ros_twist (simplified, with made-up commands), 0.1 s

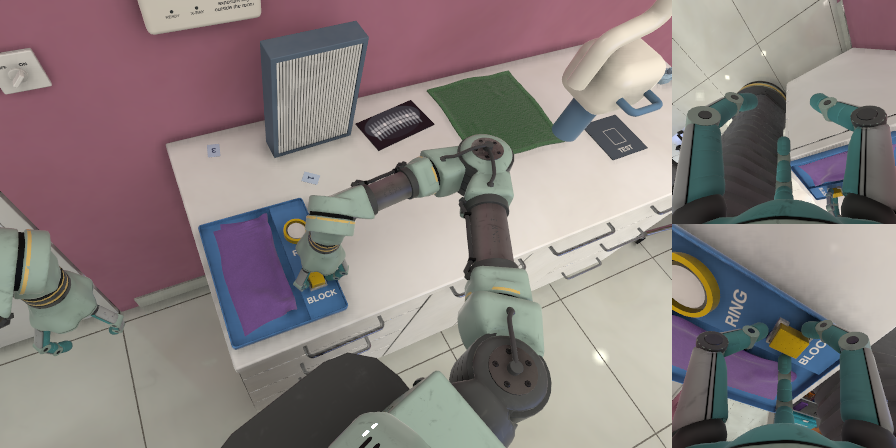R 392 -209 32, 5 4 -100, -96 28 -4, 44, tips 0 -29 146, 27 16 147, -26 16 147. L 514 186 110, 0 4 -100, 97 -24 -1, 68, tips 0 42 146, 36 -21 147, -37 -21 147. Base. Camera 123 50 854, 35 -38 -85, -62 -78 10

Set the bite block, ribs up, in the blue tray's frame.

right_twist: {linear: {x: 0.000, y: 0.000, z: 0.000}, angular: {x: 0.00, y: 0.00, z: 0.00}}
right_gripper: {position: 0.048}
right_thumb: {thumb_x: 0.000, thumb_y: 0.000, thumb_z: 0.000}
right_index: {index_x: 0.000, index_y: 0.000, index_z: 0.000}
right_middle: {middle_x: 0.000, middle_y: 0.000, middle_z: 0.000}
left_twist: {linear: {x: 0.000, y: 0.000, z: 0.000}, angular: {x: 0.00, y: 0.00, z: 0.00}}
left_gripper: {position: 0.068}
left_thumb: {thumb_x: 0.000, thumb_y: 0.000, thumb_z: 0.000}
left_index: {index_x: 0.000, index_y: 0.000, index_z: 0.000}
left_middle: {middle_x: 0.000, middle_y: 0.000, middle_z: 0.000}
cmd_vel: {linear: {x: 0.000, y: 0.000}, angular: {z: 0.00}}
